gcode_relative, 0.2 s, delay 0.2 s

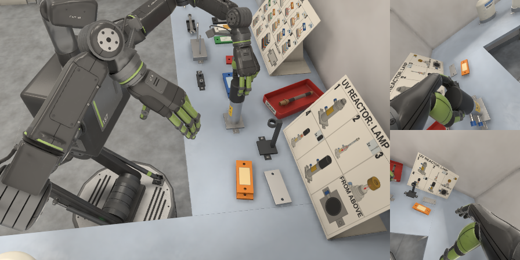R 358 -170 416, 0 0 -100, 100 0 0, 96, tips 15 -12 123, 21 106 124, 4 106 125, -13 107 122, -28 104 102. L 471 220 186, -2 -3 -100, -51 86 -2, 47, tips 15 -16 124, 24 -79 125, 6 -78 125, -10 -43 56, -22 -42 51. Base. Camera 524 -582 937, -16 60 -78, 97 25 0

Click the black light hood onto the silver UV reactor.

T2 G91 G1 X0.0 Y-0.3 Z-1.3 A0.0 B0.0 C0.0 S33.0
